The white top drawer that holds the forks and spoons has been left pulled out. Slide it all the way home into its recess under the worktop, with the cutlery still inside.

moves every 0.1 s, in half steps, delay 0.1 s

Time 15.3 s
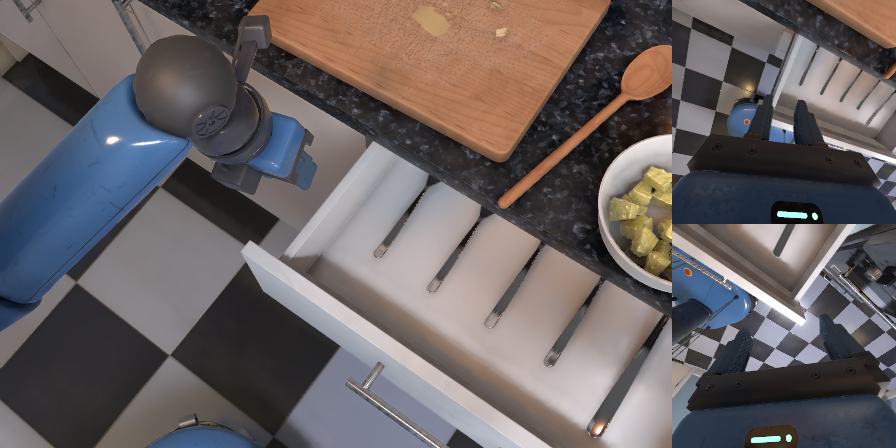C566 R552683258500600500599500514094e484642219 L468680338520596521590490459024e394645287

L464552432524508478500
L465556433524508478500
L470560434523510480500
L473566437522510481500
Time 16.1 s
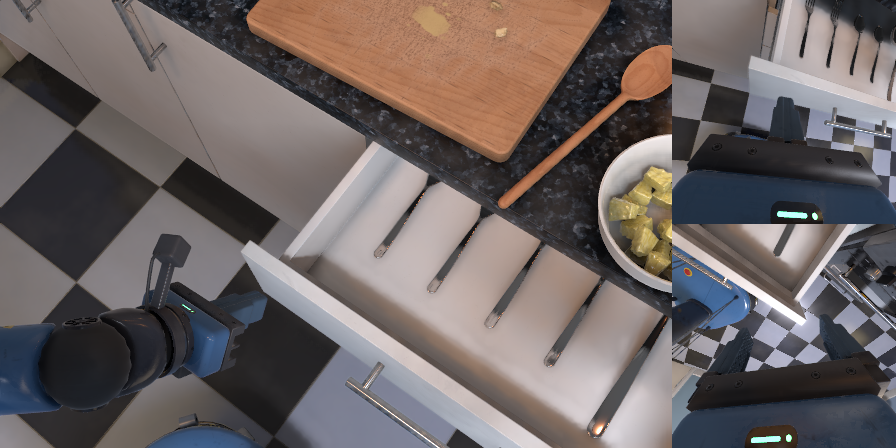C566 R551683258500600500599500514094e484642219 L457708312548575546581483444000e353639279

L523562503510504490500
L526546512506502495500
L524526521504500495500
L522510527502498497500
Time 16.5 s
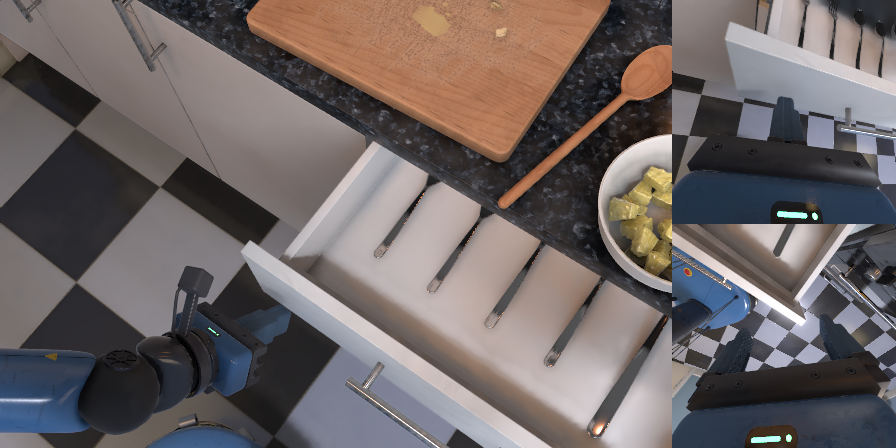C566 R552683258500600500599500514094e484642219 L463720314554568550578482441000e360641281

L523502530504498498500
L523500533504496498500
L528500539504494498500
L533500546504494498500
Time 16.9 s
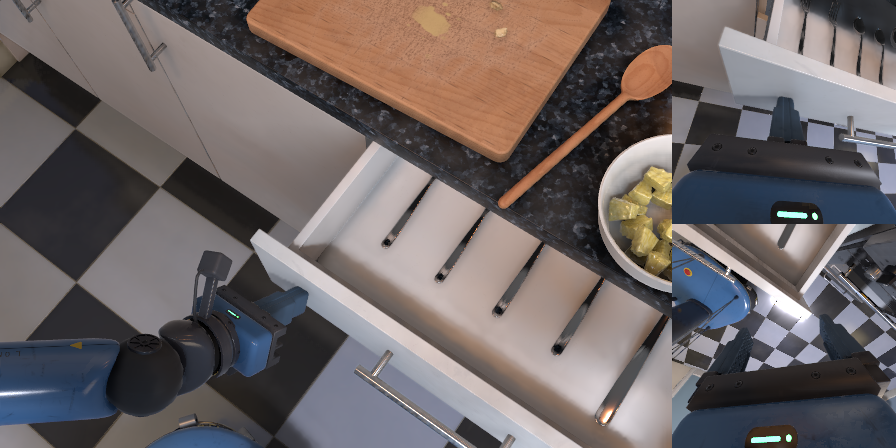C566 R551683258500600500599500514094e484642219 L467721320554565553579482442000e366643279

L540500556505492496500
L547498564508492496500
L552498570509492494500
L556498575509492494500
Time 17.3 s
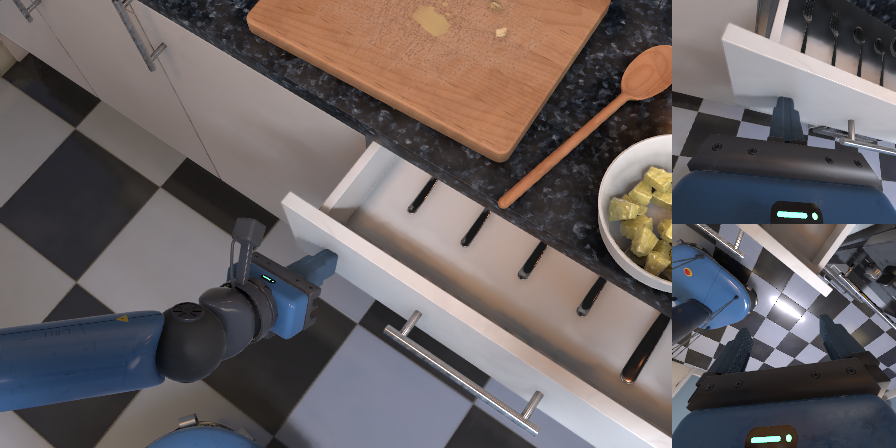C566 R551683258500600500599500514094e484642219 L477721333553561559582482445000e377645279

L554498574509492494500
L550498566509494494500
L545500560508496496500
L540500553505496496500
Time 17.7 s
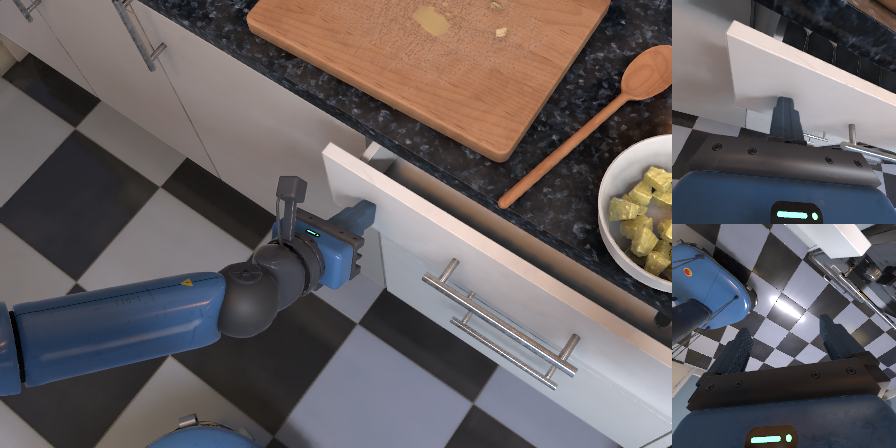C566 R552683258500600500599500515094e484642219 L487721347552555565584483448000e394645285

L535500547504498498500
L531500542504498498500
L526500535
L523500530
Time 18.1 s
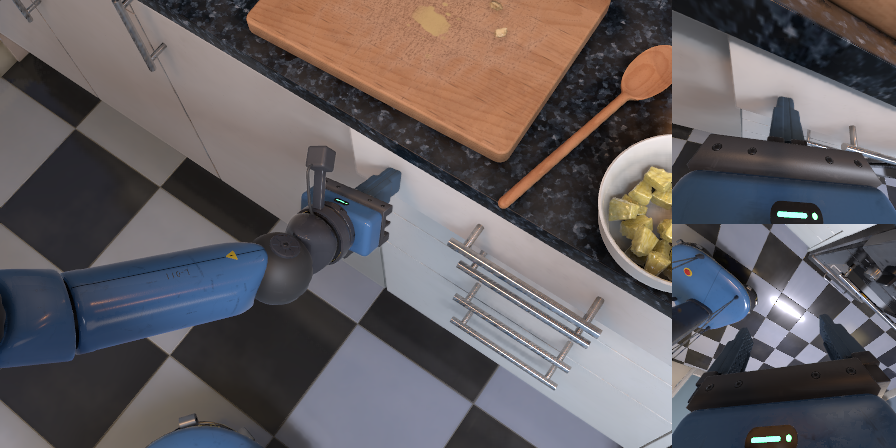C566 R551683258500600500599500514094e484642219 L496721359552551568584483449000e406643291

L517500523
L512500517
L509500512
L505498506
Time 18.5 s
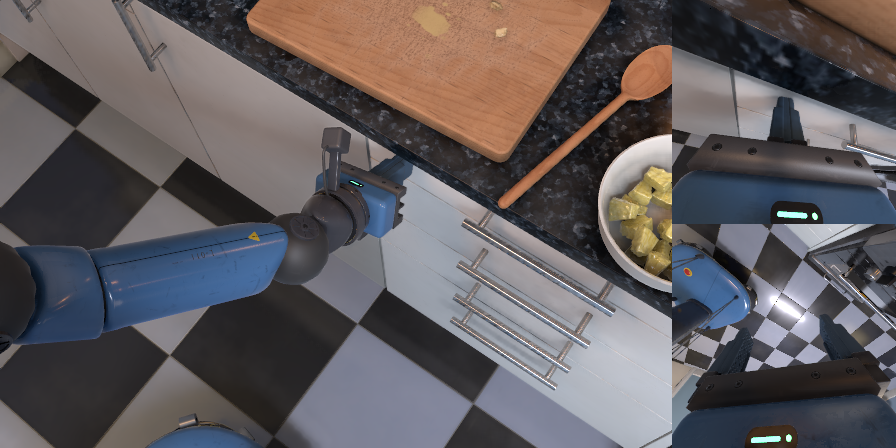C566 R552683258500600500599500514094e484642219 L499721363552551568584483449000e413641295

L502498504
hold
hold
L502500501
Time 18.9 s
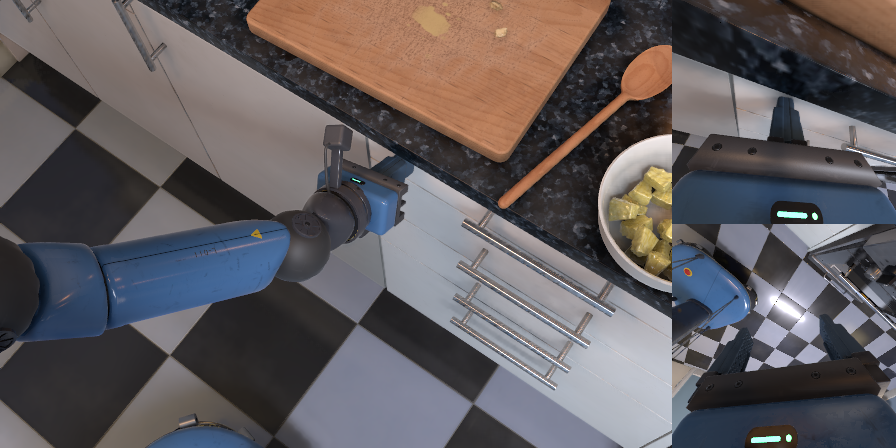C566 R551683258500600500599500514094e484642219 L500721364552552568584483449000e414640296

L493500492
L485498481499500502540
L470496460499502502540
L460490447497502500540
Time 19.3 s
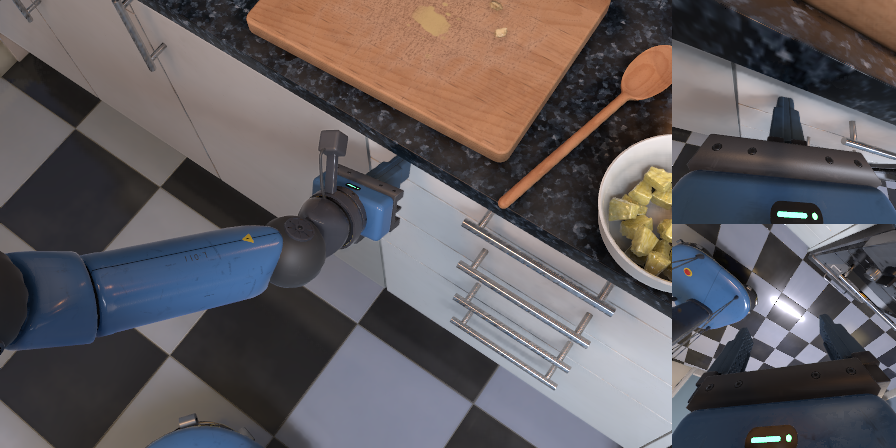C566 R552683258500600500599500515094e484642219 L498721361552552568584483449000e411641294

L452486438496502502540
L453480436495502504540
L459480446495504504540
L467482457495504504540
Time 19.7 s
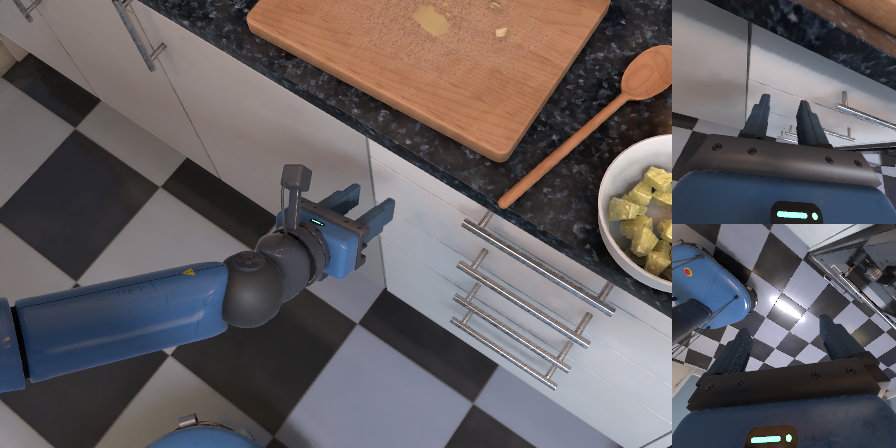C566 R551683258500600500599500514094e484642219 L487717347552556565584483448046e394645285

L477486470496502502540
L488490483497502500526
L495496494
hold
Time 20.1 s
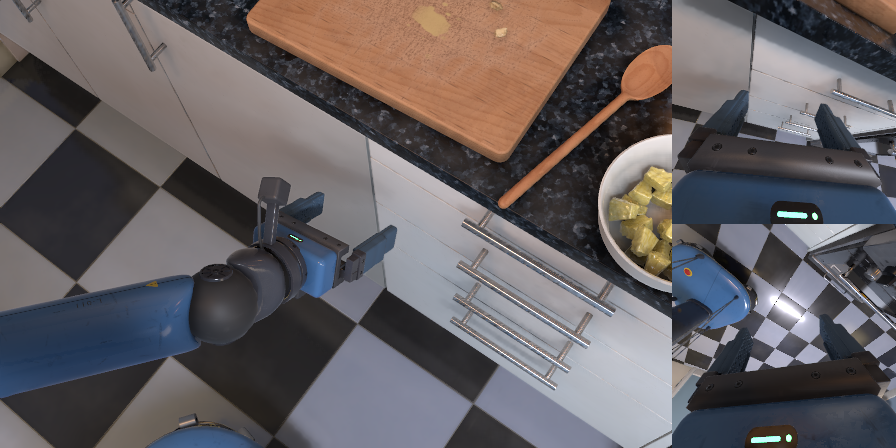C566 R552683258500600500599500514094e484642219 L483715342552558562583482447094e385645281

hold
L500498500
hold
hold
hold
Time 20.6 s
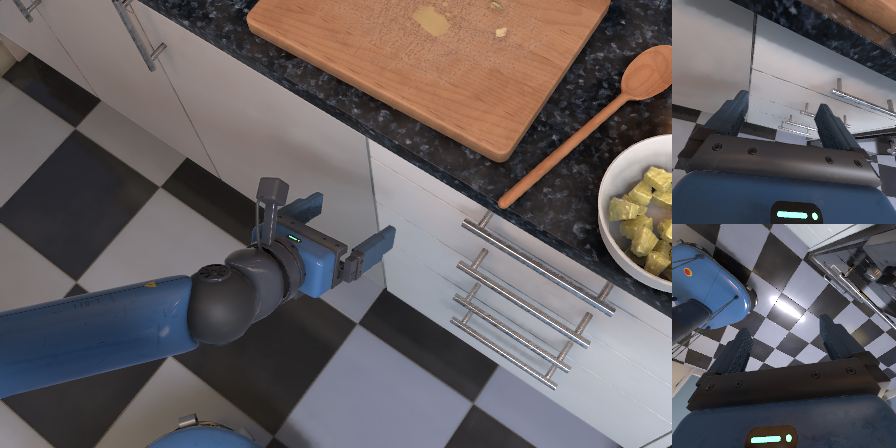C566 R552683258500600500599500514094e484642219 L483715342552558562583482447094e384645281

hold
hold
hold
hold
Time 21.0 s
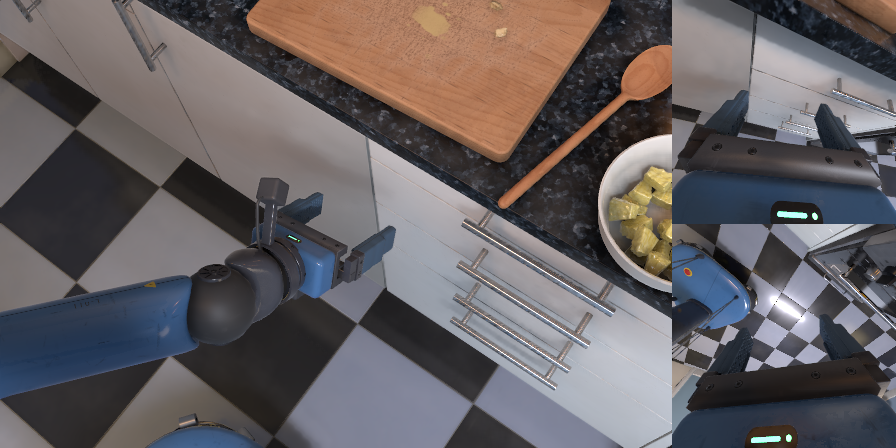C566 R552683258500600500599500514094e484642219 L483715342552558562583482447094e384645281

hold
hold
hold
hold
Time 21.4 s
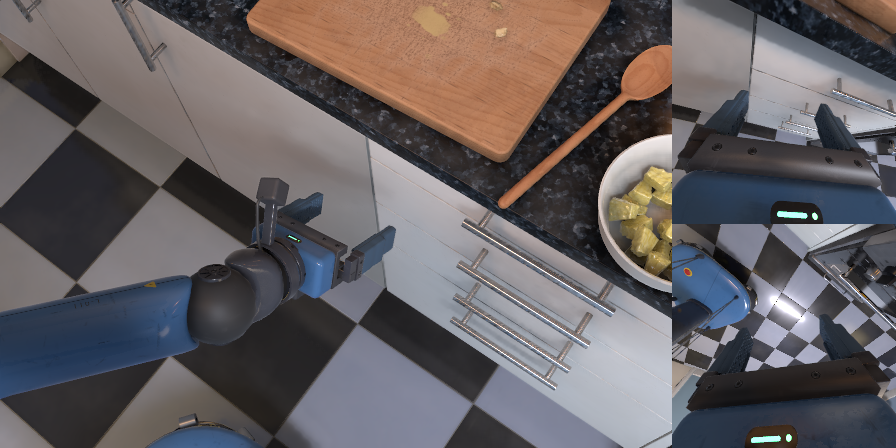C566 R552683258500600500599500514094e484642219 L483715342552558562583482447094e384645281

done
